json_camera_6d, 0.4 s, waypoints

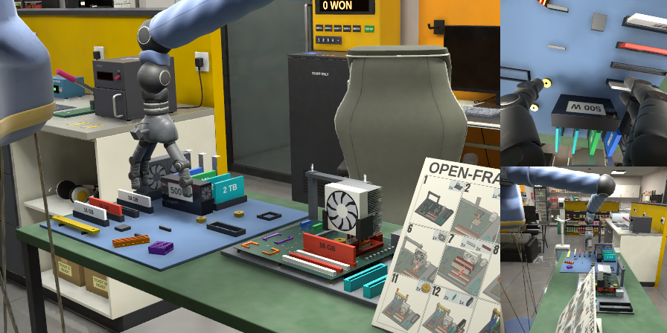R -214 44 1896, 5 97 24, -76 -12 63, 142, tips 0 -83 176, 15 82 178, -15 81 178. Base. Camera 577, -4 -97 -24
{"arm": {"position": [-0.214, 0.044, 1.896], "rotation": [-0.642, 0.213, -0.736, -0.765, -0.116, 0.634], "gripper": 0.142, "thumb": [0.000, -0.083, 0.176], "index": [0.015, 0.082, 0.178], "middle": [-0.015, 0.081, 0.178]}, "base": [0.000, 0.000, 0.000]}

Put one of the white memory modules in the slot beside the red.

{"arm": {"position": [-0.307, 0.036, 1.992], "rotation": [-0.642, 0.213, -0.737, -0.766, -0.124, 0.631], "gripper": 0.142, "thumb": [0.000, -0.083, 0.176], "index": [0.015, 0.082, 0.178], "middle": [-0.015, 0.081, 0.178]}, "base": [0.000, 0.000, 0.000]}
